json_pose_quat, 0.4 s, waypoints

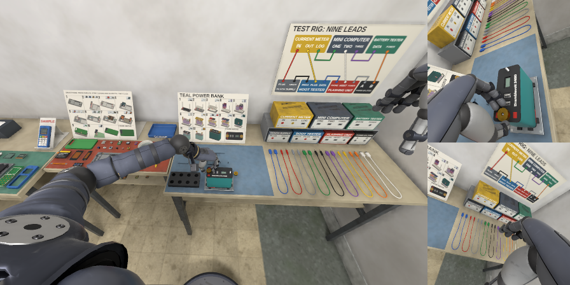R 444 -192 560, 0 0 -100, 100 0 0, 96, tips 15 -12 123, 21 106 124, 4 106 125, -13 107 122, -28 104 102. L 524 198 123, -1 0 -100, -70 71 1, 24, tips 14 -28 124, 23 -66 125, 7 -67 124, -10 -40 60, -22 -40 54. Base. Camera 126 28 740, 66 24 -71, 34 -94 0
{"right": {"position": [0.444, -0.192, 0.560], "rotation": [0.000, -0.707, -0.707, 0.000], "gripper": 0.096, "thumb": [0.015, -0.012, 0.123], "index": [0.021, 0.106, 0.124], "middle": [0.004, 0.106, 0.125], "ring": [-0.013, 0.107, 0.122], "little": [-0.028, 0.104, 0.102]}, "left": {"position": [0.524, 0.198, 0.123], "rotation": [0.004, 0.381, -0.925, -0.003], "gripper": 0.024, "thumb": [0.014, -0.028, 0.124], "index": [0.023, -0.066, 0.125], "middle": [0.007, -0.067, 0.124], "ring": [-0.010, -0.040, 0.060], "little": [-0.022, -0.040, 0.054]}, "base": [0.000, 0.000, 0.000]}

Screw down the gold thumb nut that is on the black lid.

{"right": {"position": [0.444, -0.193, 0.560]}, "left": {"position": [0.525, 0.199, 0.123], "rotation": [0.001, 0.711, -0.703, 0.001], "gripper": 0.025, "thumb": [0.014, -0.027, 0.124], "index": [0.023, -0.067, 0.126], "middle": [0.007, -0.067, 0.125], "ring": [-0.010, -0.041, 0.064], "little": [-0.022, -0.041, 0.057]}}
